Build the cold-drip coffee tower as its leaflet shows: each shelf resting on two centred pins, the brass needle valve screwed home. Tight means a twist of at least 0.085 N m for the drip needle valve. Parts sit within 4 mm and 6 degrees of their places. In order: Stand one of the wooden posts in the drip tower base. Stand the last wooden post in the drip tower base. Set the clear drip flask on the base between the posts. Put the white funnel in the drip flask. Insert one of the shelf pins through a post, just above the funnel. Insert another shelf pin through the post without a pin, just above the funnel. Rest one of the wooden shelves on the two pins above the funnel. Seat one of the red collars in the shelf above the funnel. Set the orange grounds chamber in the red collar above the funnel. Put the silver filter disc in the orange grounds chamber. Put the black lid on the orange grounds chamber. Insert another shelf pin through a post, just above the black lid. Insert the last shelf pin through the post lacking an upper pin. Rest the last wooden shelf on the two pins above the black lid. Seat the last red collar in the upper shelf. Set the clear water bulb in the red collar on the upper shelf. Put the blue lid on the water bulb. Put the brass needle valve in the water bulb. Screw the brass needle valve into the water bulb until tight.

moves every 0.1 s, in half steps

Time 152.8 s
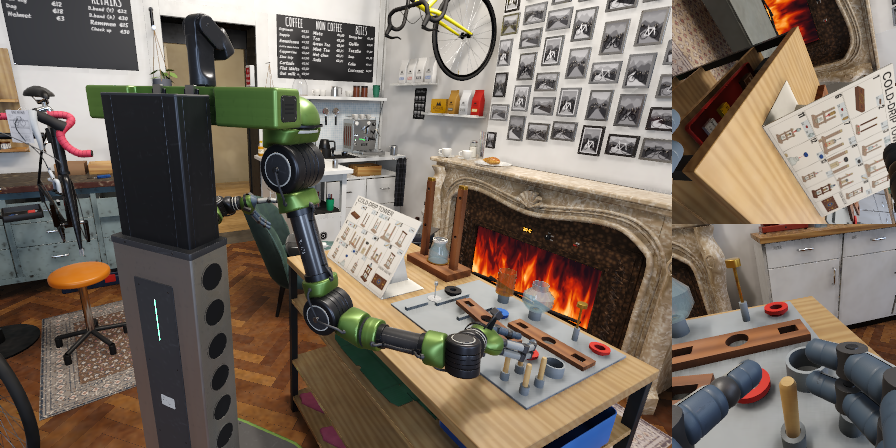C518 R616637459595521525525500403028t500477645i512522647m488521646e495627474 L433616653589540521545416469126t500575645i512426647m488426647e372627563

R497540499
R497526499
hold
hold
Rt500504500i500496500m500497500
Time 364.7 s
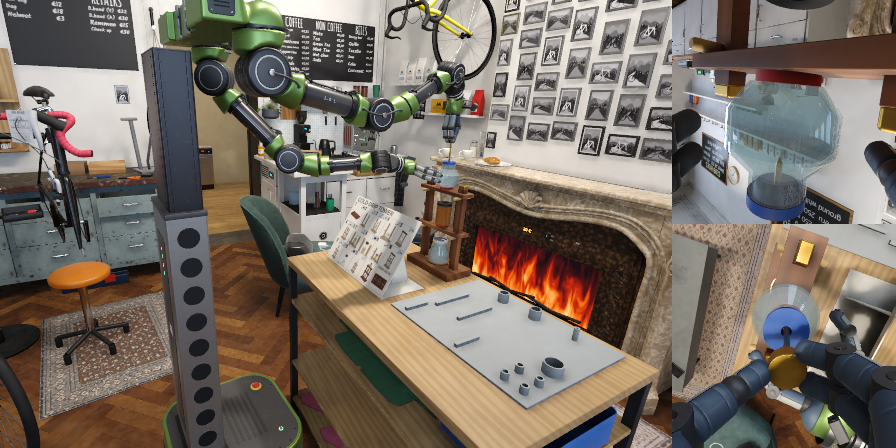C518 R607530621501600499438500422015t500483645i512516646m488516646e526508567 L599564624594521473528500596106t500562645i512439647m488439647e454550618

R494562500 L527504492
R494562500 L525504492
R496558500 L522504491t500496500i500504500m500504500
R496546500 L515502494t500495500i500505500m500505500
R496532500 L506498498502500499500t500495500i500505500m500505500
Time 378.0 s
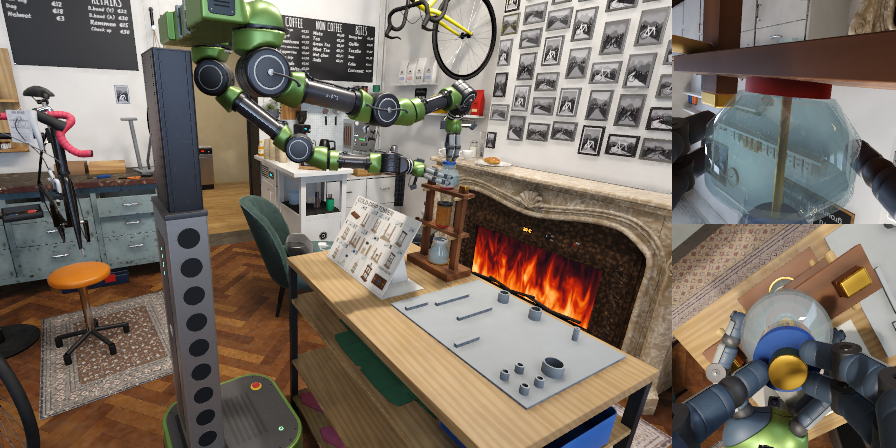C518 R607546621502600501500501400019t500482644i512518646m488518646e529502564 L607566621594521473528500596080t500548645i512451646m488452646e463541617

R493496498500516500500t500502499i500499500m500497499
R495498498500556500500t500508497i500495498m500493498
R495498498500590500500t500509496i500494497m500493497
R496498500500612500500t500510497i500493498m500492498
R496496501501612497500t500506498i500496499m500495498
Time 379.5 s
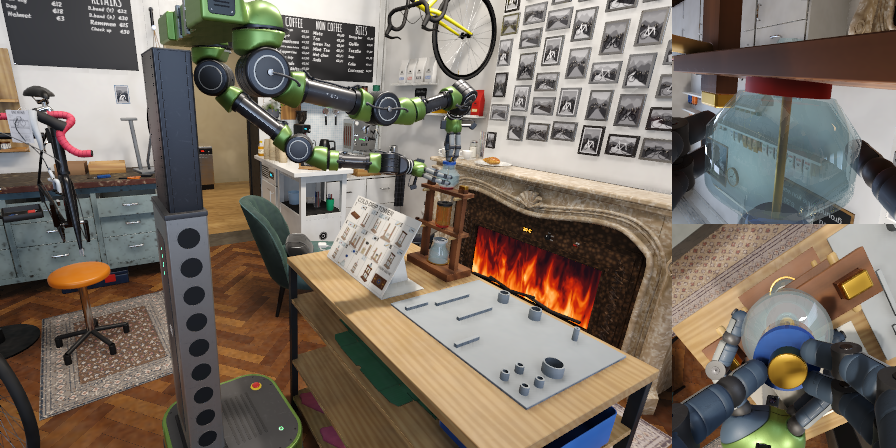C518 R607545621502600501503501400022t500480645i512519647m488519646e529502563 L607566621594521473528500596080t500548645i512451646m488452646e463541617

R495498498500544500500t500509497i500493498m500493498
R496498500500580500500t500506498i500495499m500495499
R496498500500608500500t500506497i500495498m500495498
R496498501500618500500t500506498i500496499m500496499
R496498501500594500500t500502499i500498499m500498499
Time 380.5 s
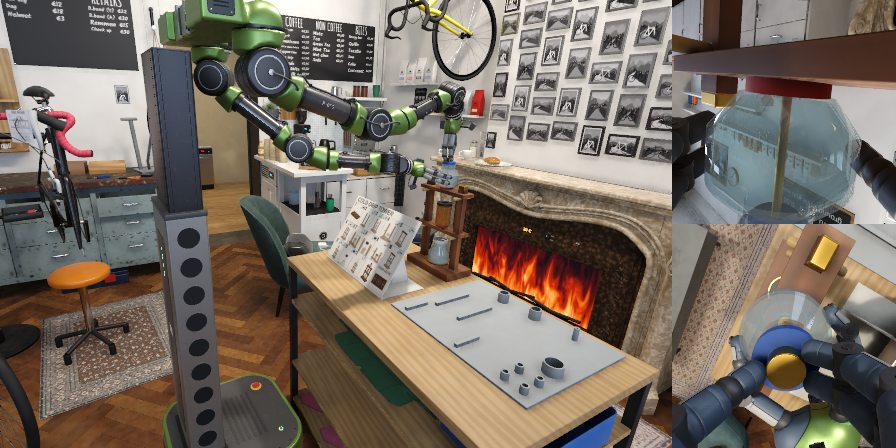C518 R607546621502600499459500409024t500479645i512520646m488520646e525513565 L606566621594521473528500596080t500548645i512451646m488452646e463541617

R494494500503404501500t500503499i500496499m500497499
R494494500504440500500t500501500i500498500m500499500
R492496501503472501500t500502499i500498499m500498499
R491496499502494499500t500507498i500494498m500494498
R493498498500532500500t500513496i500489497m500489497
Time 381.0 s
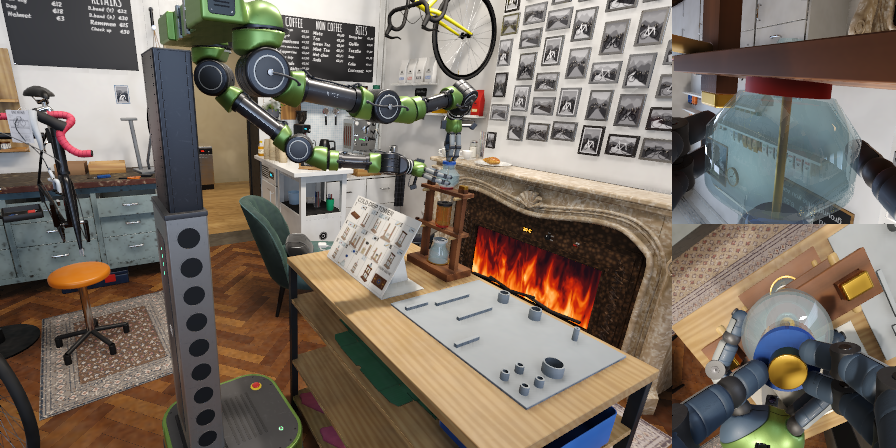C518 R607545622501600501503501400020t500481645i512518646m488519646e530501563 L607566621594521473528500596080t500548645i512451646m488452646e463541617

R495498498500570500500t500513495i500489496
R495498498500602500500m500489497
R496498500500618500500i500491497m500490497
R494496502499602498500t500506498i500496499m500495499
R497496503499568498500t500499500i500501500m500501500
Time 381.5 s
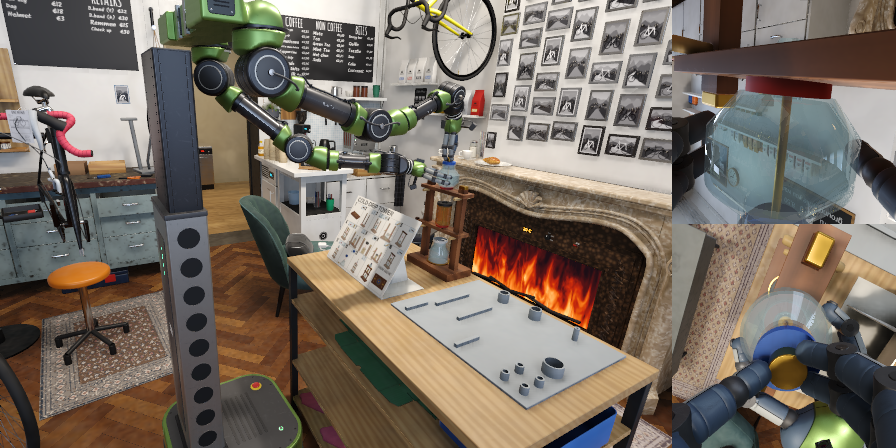C518 R607545621501600500446501416016t500483644i512516646m488517646e524516565 L606566621594521473528500596080t500548645i512450646m488451646e463541617

R494498502499508498500t500498500i500502500m500502500
R496498500499446498500t500497500i500503500m500503500
R493498498500400500500t500497500i500503500m500503500
R495498498500378500500t500498501i500500501m500500501
R494496500502394499500t500501500i500499500m500498500
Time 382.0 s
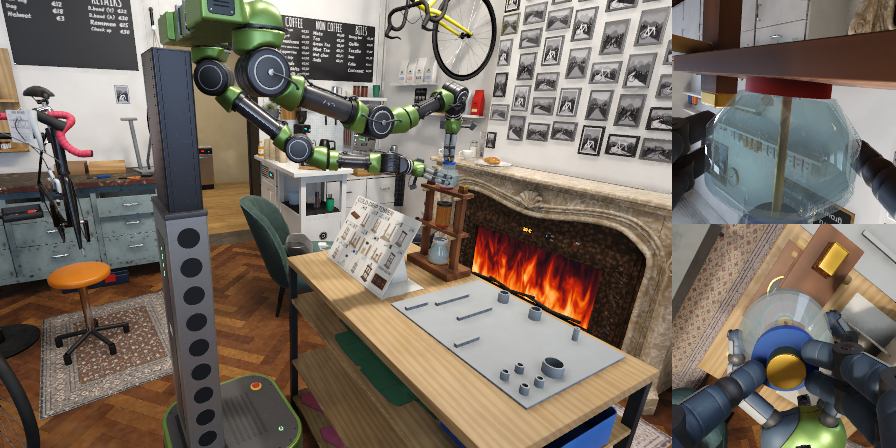C518 R607546621502600499472500404024t500479645i512520646m488521647e526510564 L606566621594521473528500596080t500548645i512451646m488452646e463541617

R494494500504430500500t500507498i500494498m500493498
R492496501504464500500t500503501i500497500m500496500
Rt500502499i500497499m500497499
R493496498500520500500t500506498i500493498m500493498
R495498498498560501500t500512495i500489496m500489496
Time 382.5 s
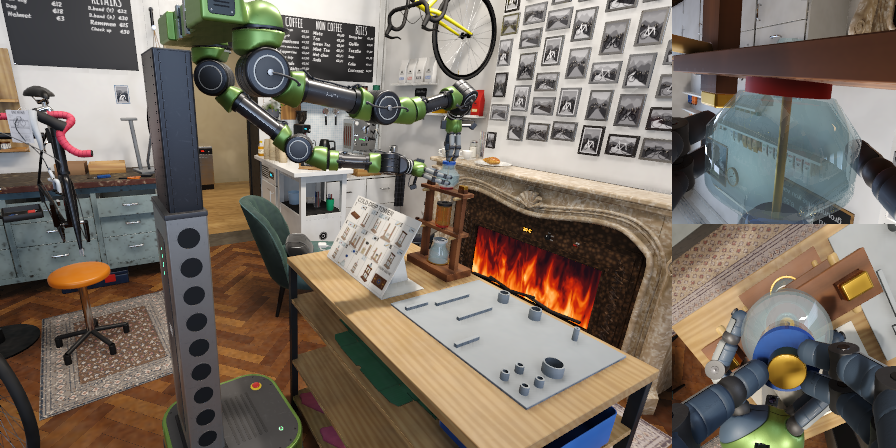C518 R607545621502600501501501400018t500482644i512517646m488517646e529502563 L607566621594521473528500596080t500548645i512451646m488452646e463541617

R496498500498594501500i500490497
R496496500500614500500t500513495m500489496
R494496502501608497500i500491497
R494496502501572497500
hold
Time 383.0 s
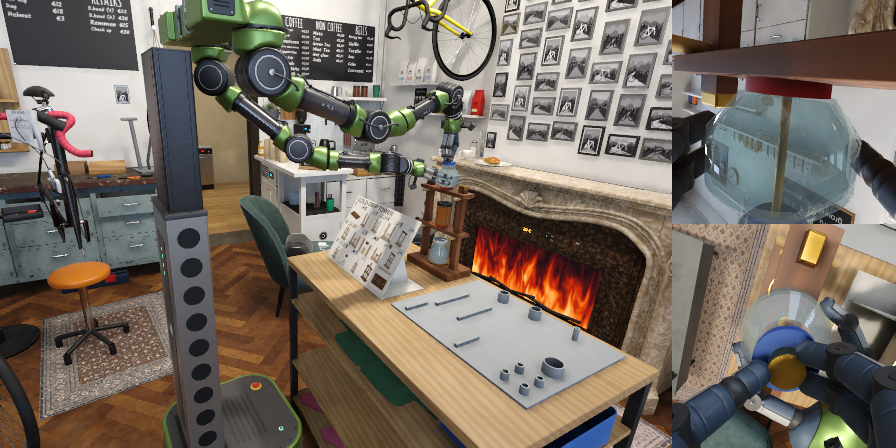C518 R607546621501600500436501423016t500483644i512516646m488516646e523516566 L606566621594521473528500596080t500548645i512451646m488452646e463541617

R496496501499512498500
hold
hold
R496496500500506500500t500510496i500492497m500491497
R496496500500502500500t500504499i500497499m500496499
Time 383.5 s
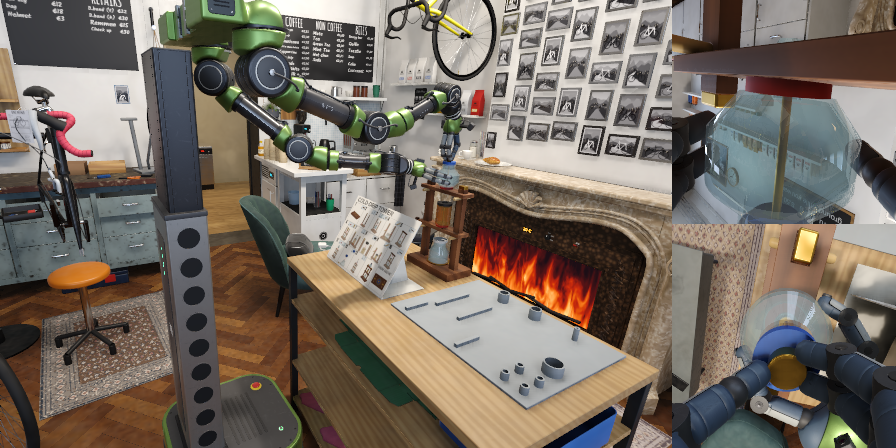C518 R607546621502600500431501427016t500483644i512516646m488516646e523517566 L607566621594521473528500596080t500548645i512451646m488452646e463541617

R494496500500466500500t500499500i500501500m500501500
R494496500500420500500t500498500i500502500m500502500
R493498498500388500500t500497500i500503500m500503500
R493498498502380499500t500500501i500499500m500499500
R494498500503408501500t500507499i500494499m500493499
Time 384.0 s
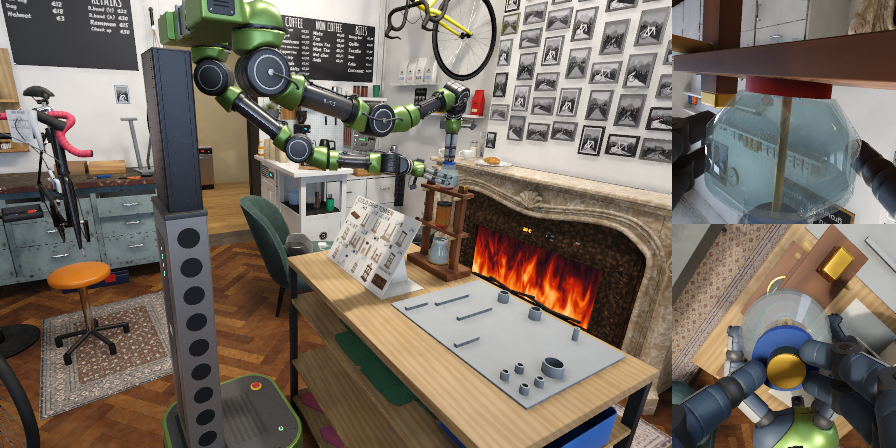C518 R607546621502600499479500402022t500480645i512519646m488519646e527509564 L606566621594521473528500596080t500548645i512451646m488452646e463541617

R494496500504444500500t500512496i500490497m500489497
Rt500513495i500489497m500488496
R491496499502496499500t500513495i500489496m500488496
R493496498500534500500
R496496500500574500500
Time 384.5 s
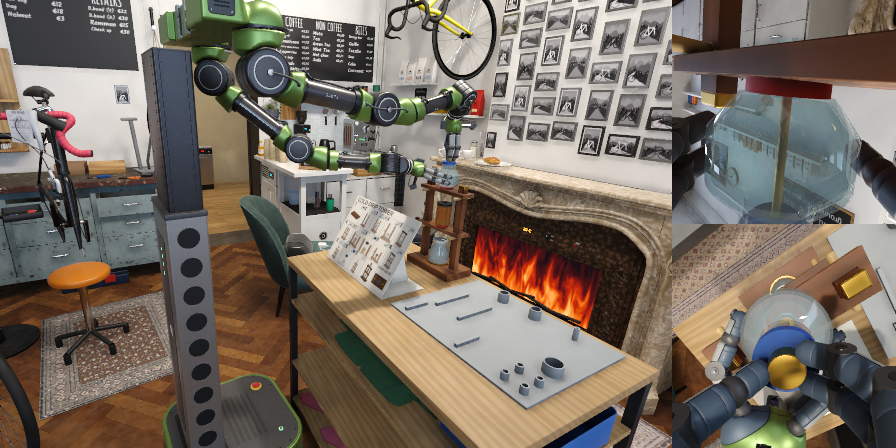C518 R607546621502600501498501400016t500483644i512516646m488516646e529504563 L607566621594521473528500596080t500548645i512451646m488452646e463541617

R496496500500604500500t500512496i500490497
R496496501500620500500t500510496i500491497m500490496
R494496502499600498500t500505499i500496499m500495499
R496496501499564498500t500499500i500501500m500501500
R494496502499502498500t500498500i500502500m500502500
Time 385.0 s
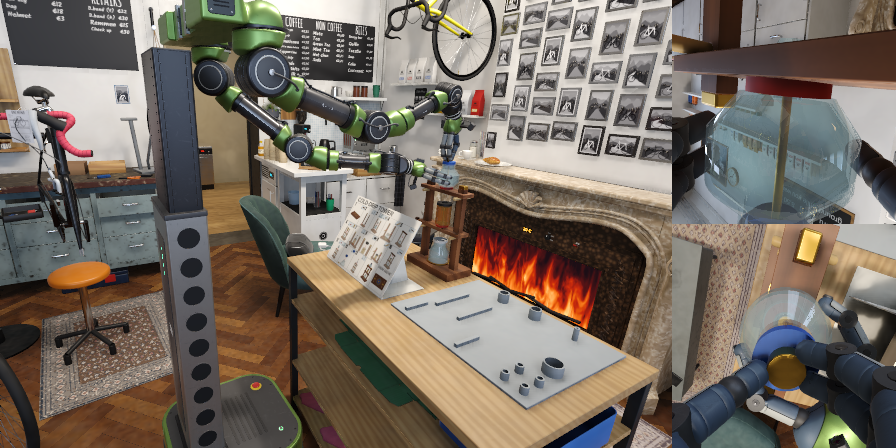C518 R607546621501600500433501426018t500482645i512516646m488517647e523516566 L606566621594521473528500596080t500548645i512451646m488452646e463541617

R496496500499440498500t500497500i500503500m500503500
R495498498500396500500t500497500i500503500m500503500
R495498498502376499500t500500501i500501500m500498500
R494496500502396499500t500502500i500498500m500497499
R492496501504434500500t500500501i500500501m500499500
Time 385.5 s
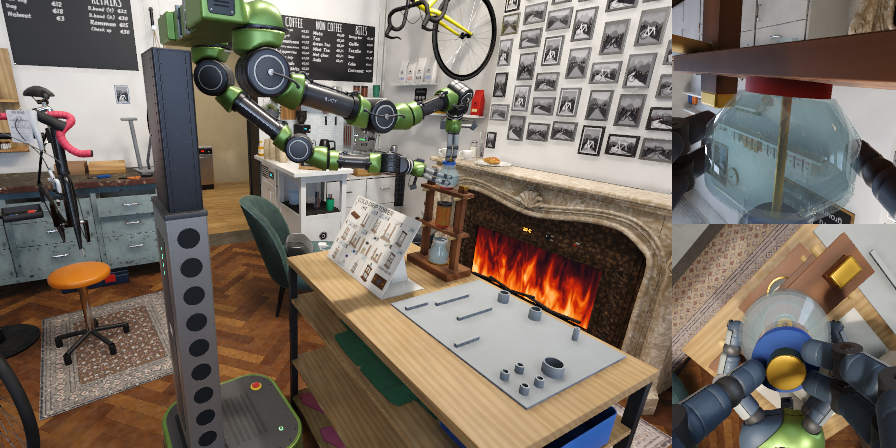C518 R607546621502600500490500401022t500480645i512519646m488518647e528506564 L607566621594521473528500596080t500548645i512451646m488452646e463541617

R492496501503468501500t500502500i500499500m500498500
Rt500506497i500496498m500494498
R493496498500524500500t500512495i500491496m500490496
R495498498500564500500t500513495i500490497m500489496
R496496500500596500500t500507498i500494499m500493498
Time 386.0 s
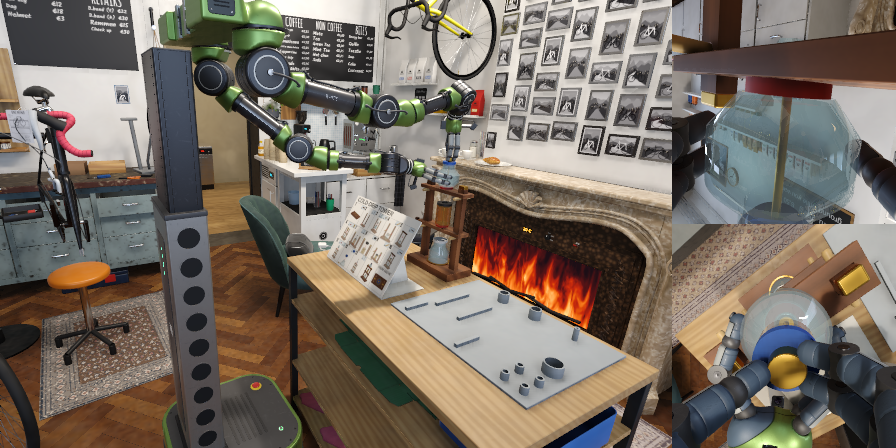C518 R607546621501600501489501401017t500483644i512517645m488516646e528506563 L607566621594521473528500596080t500548645i512451646m488452646e463540617

R496496500499616498500t500507498m500493498
R494496502499608498500t500504499i500497499m500496499
R494496502501576497500t500501500i500500499m500499500
R494496502501522497500t500499500i500501500m500501500
R496498500500456500500t500498499i500503499m500503499
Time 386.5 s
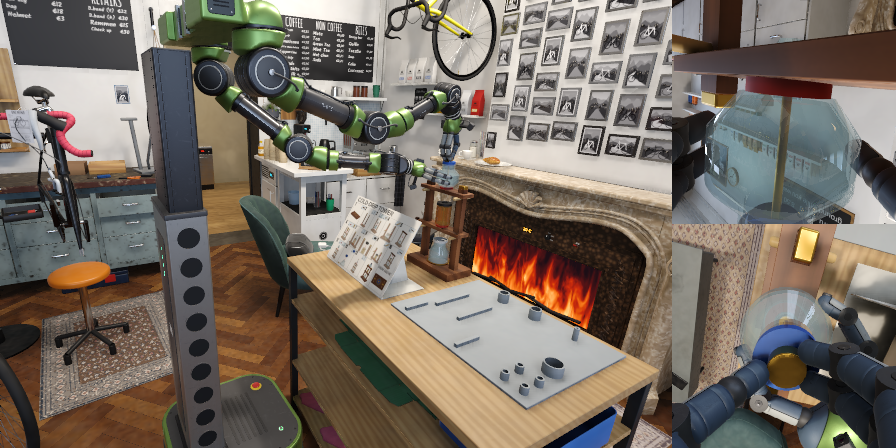C518 R607546621502600500432501427018t500482645i512517646m488517647e523517566 L606566621594521473528500596080t500548645i512451646m488452646e463541617

R495498498498408501500t500497499m500503499
R495498498500380500500i500502500
R494496500502388499500t500499501m500500501
R494494500504422499500t500505499i500496499m500495499
R492496501504458500500t500499502i500499501m500499501
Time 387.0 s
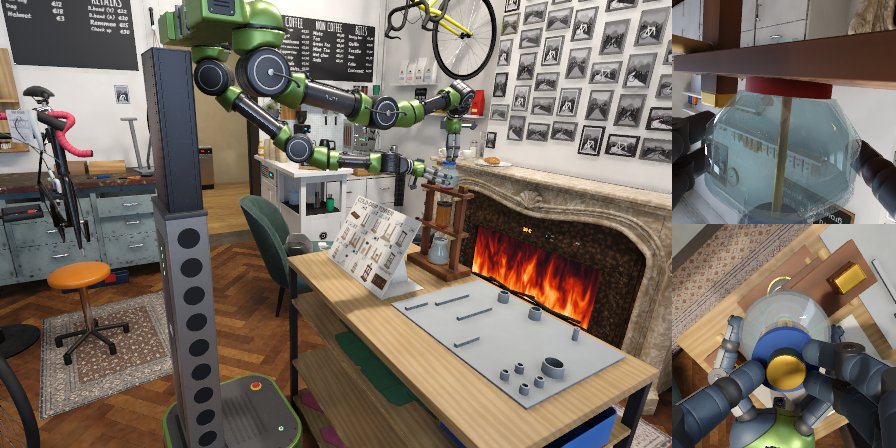C518 R607545621502600500496500400023t500480644i512520646m488519646e529504564 L607566621594521473528500596080t500548645i512451646m488452646e463541617

Rt500502501i500497501m500497500
R493496498500512500500t500499501i500502501m500500501
R495498498500552500500t500505498i500497499m500496498
R496498500498588501500t500509496i500494497m500492497
R496498501500612500500t500505498i500497499m500495498
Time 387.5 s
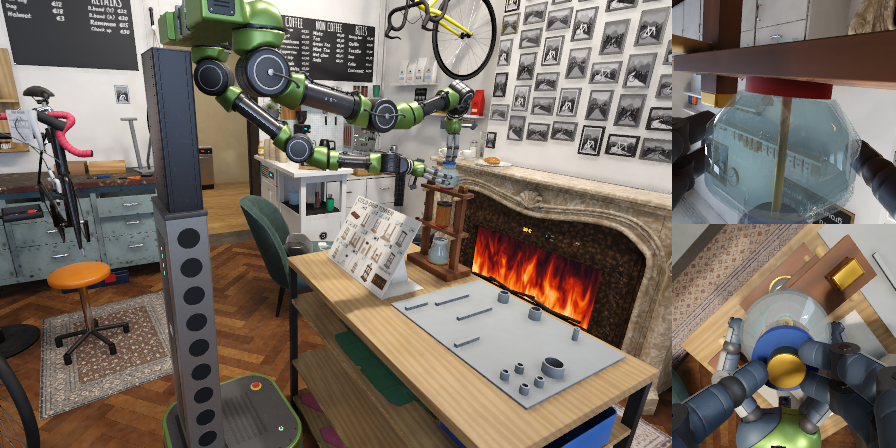C518 R607546621501600500478501402018t500482644i512517646m488517646e527509564 L607566621594521473528500596080t500548645i512451646m488451646e463541617

R494496502500614500500t500502500i500499500m500498500
R494496502501586497500t500500501i500501500m500500501
R494496502501542497500t500498500i500502500m500501500
R496498501499476498500t500497500i500503500m500503500
R496498500500420500500t500497500i500503501m500503500
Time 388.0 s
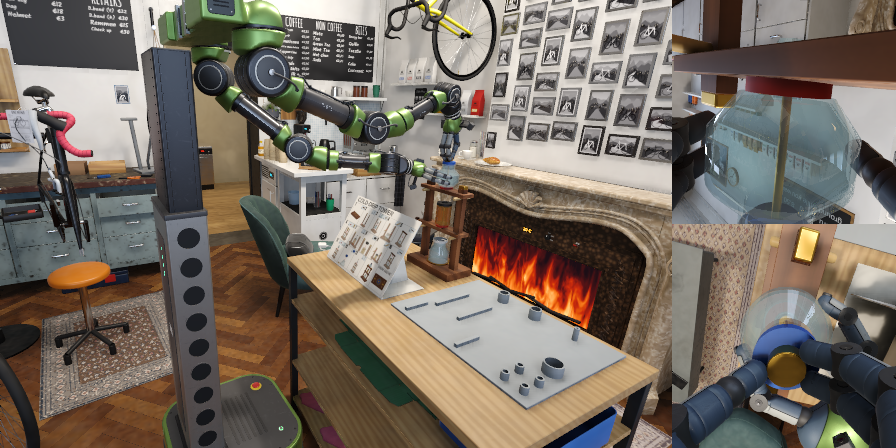C518 R607545621502600500435501424021t500480645i512519646m488518646e523516566 L606566621594521473528500596080t500548645i512451646m488452646e463541617

R495498498500386500500i500503500m500503500
R493498498502382499500t500503501i500497501m500497500
R494496500502410499500
R492496501503446501500t500504500
R492496501503476501500t500502499i500499499
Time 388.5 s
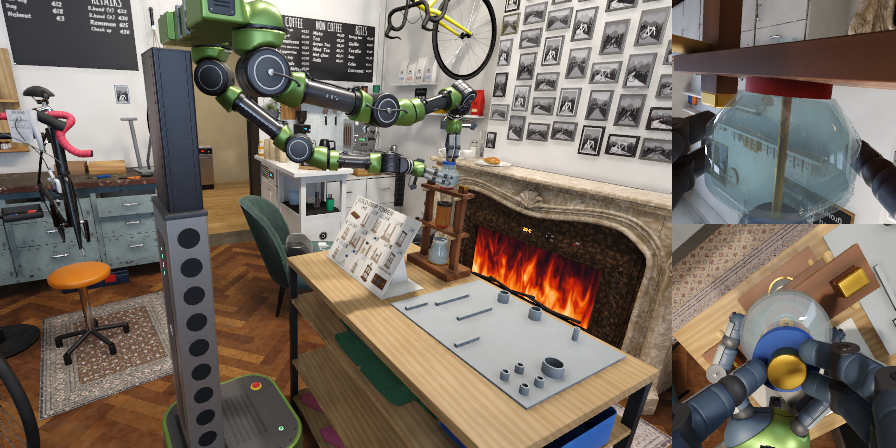C518 R607546621502600500498500400020t500481646i512518647m488518647e529502564 L607566621594521473528500596080t500548645i512451646m488452646e463541617

R491496499502500499500t500506497i500496498m500495498
R493496498500540500500t500508497i500494498m500493498
R495496498500578500500t500509497i500493498m500492497
R496496500500606500500t500508497
R496496501499618498500m500493498
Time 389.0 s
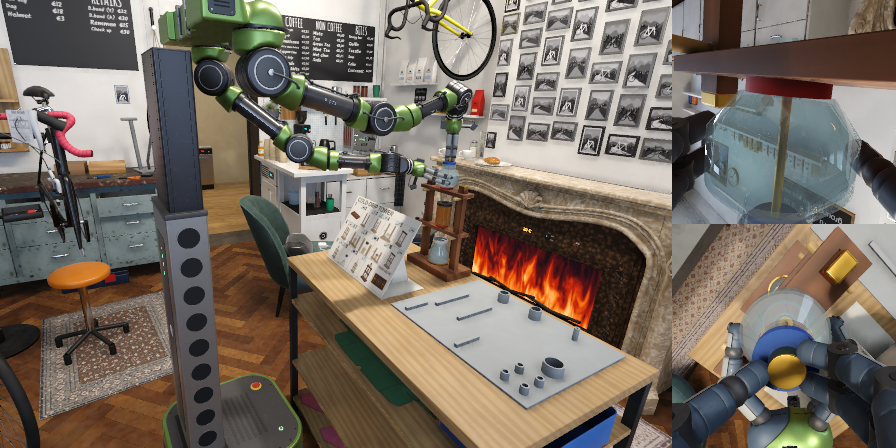C518 R607546621501600500467500406017t500483645i512517646m488516646e526511564 L607566621594521473528500596080t500548645i512451646m488451646e463541617

R494496502501596497500t500503499i500498499m500497499
R496496501501560497500t500499500i500501500m500501500
R496496501499496498500t500498500i500502500m500502500
R496496500500434500500t500497500i500503500m500503500
R493498498500392500500t500497500i500504500m500504500
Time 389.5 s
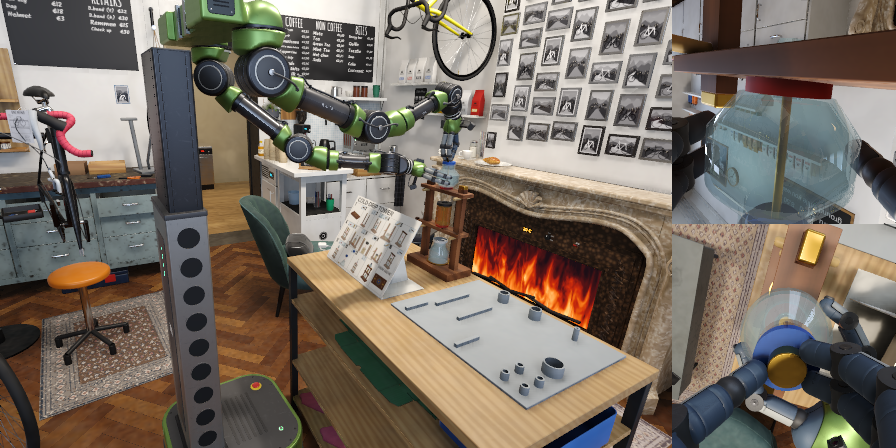C518 R607545621502600499443501418021t500480645i512519646m488519646e524515565 L606566621594521473528500596080t500548645i512451646m488452646e463541617

R493498498500378500500t500501501i500498500m500498500
R494496500502400499500t500503499m500497499
R494494500504436500500t500500501i500499500m500499500
R492496501503470501500t500502500i500499500m500498500
R491496499502492499500t500506498i500496498m500495498
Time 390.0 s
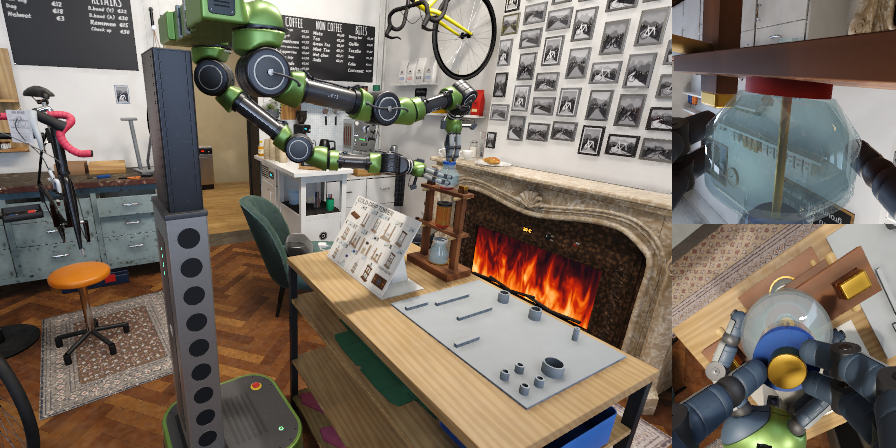C518 R607545621502600501503501400021t500480645i512519646m488519646e529501563 L607566621594521473528500596080t500548645i512451646m488452646e463541617

R493498498500528500500t500509497i500494498m500493498
R495498498500566500500t500506498i500496499m500495499
R496498500500600500500t500506498i500495499m500494498
R494498502500618500500t500508497i500495498m500493498
R494496502500602500500t500509497i500494498
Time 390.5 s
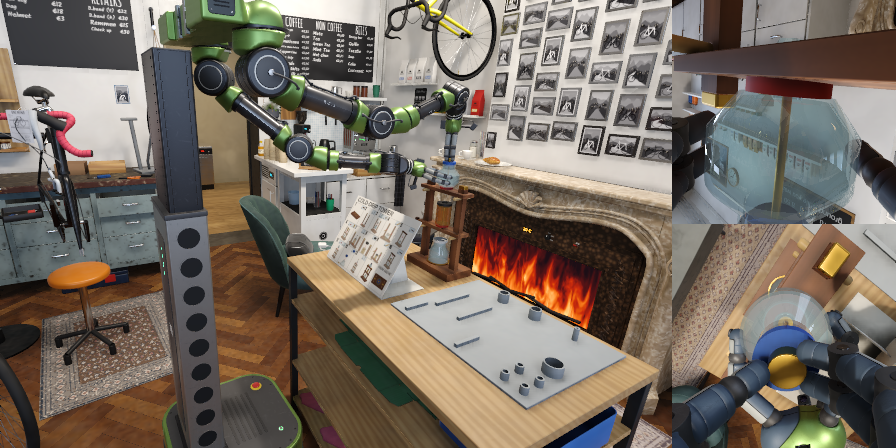C518 R607546621501600500455500411017t500482645i512517646m488517646e525514564 L607566621594521473528500596080t500548645i512451646m488452646e463541617

R496496501501564497500t500510496i500493498m500492497
R496496501t500511496i500492498m500491497
R496498501499508498500t500507498i500495499m500493498
hold
R496496500i500495498
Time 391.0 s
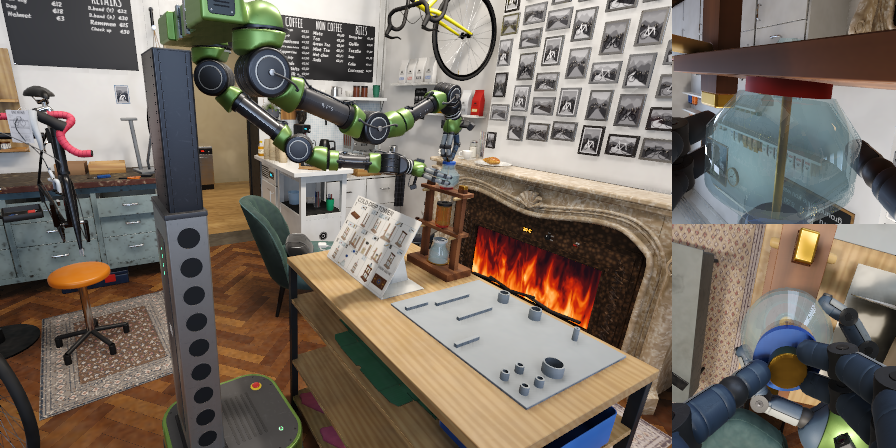C518 R607545621502600500432501427017t500483645i512517646m488517646e523517566 L607566621594521473528500596080t500548645i512451646m488452646e463541617

Rt500506498i500496498m500495498
R496498500500506500500t500502499i500499499m500498499
R496498500500504500500t500499500i500501500m500501500
R494498500500466500500t500498500i500502500m500502500
R494498500500420500500t500497500i500503500m500503500
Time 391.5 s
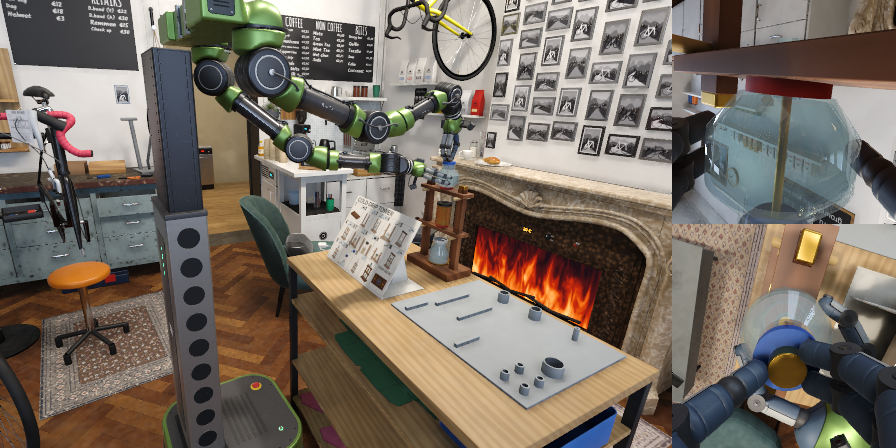C518 R607545621502600499439501421021t500481645i512518646m488519646e523516566 L606566621594521473528500596080t500548645i512451646m488452646e463541617

R493498498500388500500t500497500i500503500m500503500
R493496498502380499500t500502501i500497501m500497501
R494496500502408499500t500504499i500497500m500496499
R494496500504444500500t500502500i500498500m500498500
R492496501503476501500t500502499i500499499m500498499
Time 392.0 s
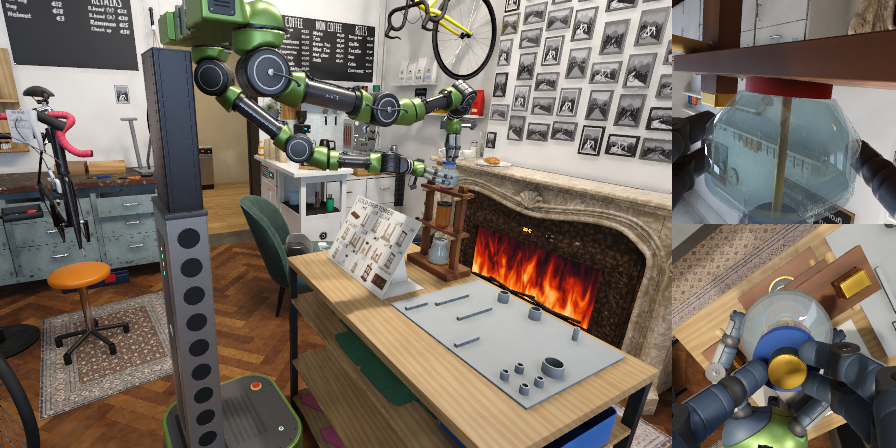C518 R607546621502600501500501400019t500481645i512518646m488518646e529503563 L607566621594521473528500596080t500548645i512451646m488452646e463541617

R491496499502498499500t500507498i500494498m500494498
R493496498500536500500t500512495i500490496m500490496
R496498500500574500500t500513495i500489496m500489496
R496496500500604500500t500510497i500492498m500492498
R496496501500618500500t500507498i500494499m500494499
